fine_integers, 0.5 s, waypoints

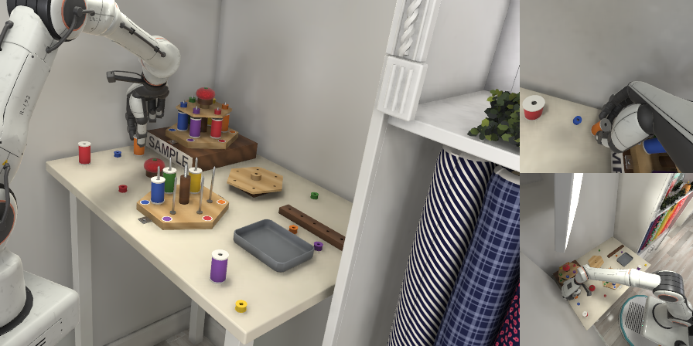R 740 149 55, 1 -1 -100, 71 71 0, 26, tips 21 42 177, 34 88 178, 9 90 178, -14 57 94, -31 56 85. Camera -412 -619 587, 86 30 -41, 37 -92 12
73993,14872,5520,12010,28909,-75,2578,2090,4198,17716,3379,8838,17804,946,8974,17803,-1389,5716,9398,-3060,5562,8480

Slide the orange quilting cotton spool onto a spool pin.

73295,13570,7627,12744,28610,-109,817,2300,5528,17409,3254,8556,17621,865,8293,17593,-1382,5718,8618,-2905,5722,7879
